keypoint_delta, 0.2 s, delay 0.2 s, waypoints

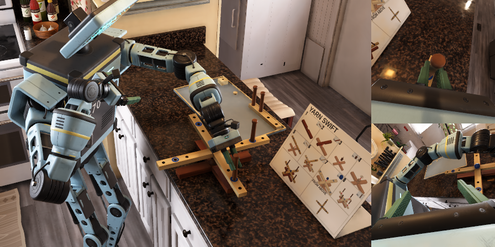R -199 799 1339, 51 40 76, 65 39 -65, 110. L 188 1064 1239, 39 68 -62, -85 2 -52, 17. Base. Camera 1209, 0 58 82, 100 -1 0

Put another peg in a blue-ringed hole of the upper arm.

R499499500501500500500500499 L501485501513499509485500492 B500500500
